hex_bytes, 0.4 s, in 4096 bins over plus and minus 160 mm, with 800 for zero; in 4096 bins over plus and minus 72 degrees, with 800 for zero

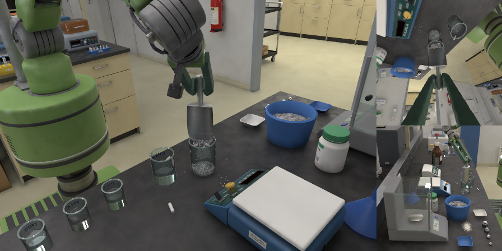R 13 264 676, 13 64 75, -99 0 17, 18. Camera 547, -3 49 87, 100 7 0

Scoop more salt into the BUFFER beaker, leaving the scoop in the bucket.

71A7E98C37F68C980EFFF
